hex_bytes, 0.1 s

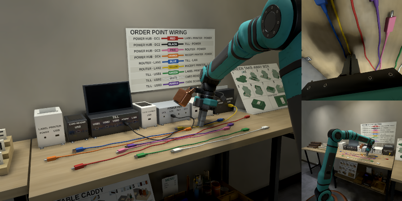R 214 315 1012, -23 97 -11, 44 0 -90, 2. Camera 330, -1 19 98, 100 5 0

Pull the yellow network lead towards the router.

8538127D2800800800FFF
